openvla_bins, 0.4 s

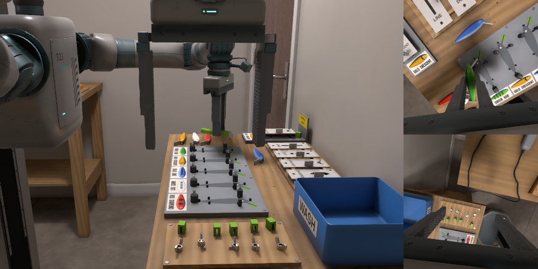R 5 3 462, -1 96 28, -99 2 -11, 128. L 51 -12 1081, 0 96 28, -40 26 -88, 23. Base. Camera 350, 0 -96 -28

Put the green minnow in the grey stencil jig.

128 128 128 128 128 128 255 125 137 109 129 75 113 32 128 128 128
